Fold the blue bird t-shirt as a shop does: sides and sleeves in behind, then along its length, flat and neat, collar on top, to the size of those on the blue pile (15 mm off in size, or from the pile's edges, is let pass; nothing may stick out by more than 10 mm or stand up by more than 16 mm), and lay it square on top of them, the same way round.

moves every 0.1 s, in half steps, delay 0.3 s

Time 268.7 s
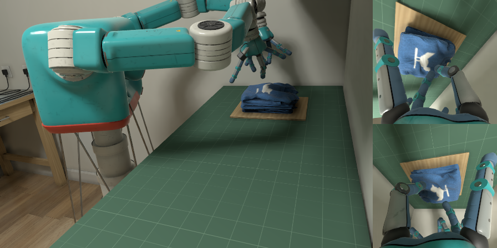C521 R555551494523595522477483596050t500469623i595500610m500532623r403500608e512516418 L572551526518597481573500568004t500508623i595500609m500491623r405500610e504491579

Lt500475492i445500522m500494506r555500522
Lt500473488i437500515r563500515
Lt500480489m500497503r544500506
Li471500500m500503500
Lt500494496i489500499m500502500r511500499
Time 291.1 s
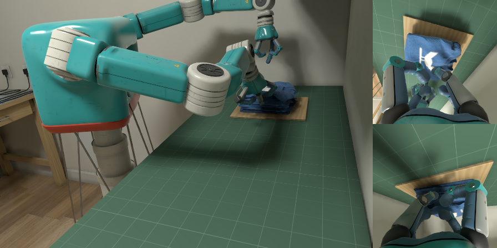C521 R556576488535587535492465593005t500500623i520500591m500519591r481500591e506537404 L573551529502599484582507557005t500499623i519500591m500481591r481500591e507496570

R491462504491496504500 L493492513503500495500
R492462508489496504500 L495492513503500495500
R493460511489494502500 L495494513503500495500
R493458513491494502500 L493494513503500495500
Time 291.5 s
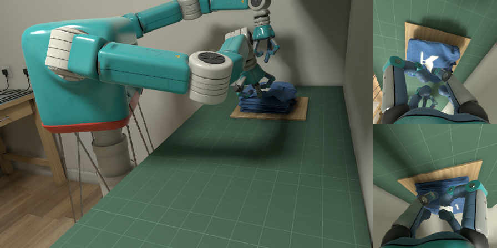C521 R554569488532590530489472595005t500500623i520500591m500519591r481500591e508531406 L572550532506599487582502557005t500499623i519500591m500481591r481500591e505494575

R493458515491496502500 L493494511503500495500
R494460517491496502500 L493494511503500497500
R494460519493496503500 L493496511503500497500
R494462517493496503500 L495496511503500497500
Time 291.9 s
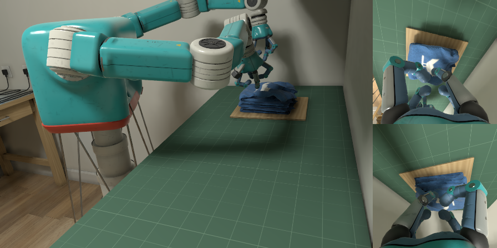C521 R553561490529593524486479597005t500500623i520500591m500519591r481500591e511525410 L571550535510599489582498557005t500499623i519500591m500481591r481500591e504492579

R496464516493496503500 L496494509503500497500
R496468518494496501500 L496494507501500496500
R497474514496498501500 L495496505
R496484507 L495496503500500498500
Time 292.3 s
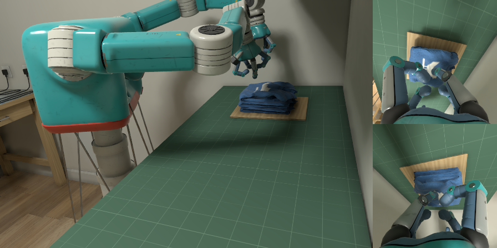C521 R551553494526594520483485597005t500500623i520500591m500519591r481500591e512518417 L570549538513599491582494557005t500499623i519500591m500481591r481500591e503490582

R498494502
hold
hold
Lt500501501i500500501m500499501
